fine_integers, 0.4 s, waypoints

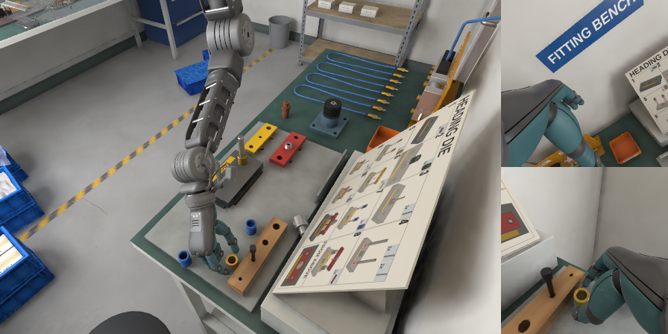R 358 -598 44, 48 14 -87, 26 -96 -1, 21, tips 15 22 124, 16 72 125, 6 44 75, -10 40 66. L 456 -57 496, 0 0 -100, -100 0 0, 96, tips 15 12 123, 21 -106 124, 4 -106 125, -13 -107 122. Camera 571 -803 658, -39 55 -74, 83 56 -3
35839,-59845,4412,-29374,-3936,-7855,2136,1536,2156,12418,1559,7234,12496,604,4350,7459,-1014,4024,6634,45645,-5700,49636,22226,-22199,-3,9600,1510,1201,12308,2107,-10573,12421,398,-10628,12528,-1253,-10684,12157

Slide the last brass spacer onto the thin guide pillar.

35714,-59887,4321,-29368,-3940,-7846,1395,1491,2777,12419,1466,6817,12499,597,4351,7469,-1016,4024,6644,45626,-5704,49653,22225,-22200,-4,9600,1510,1202,12308,2107,-10573,12421,398,-10628,12528,-1253,-10684,12157
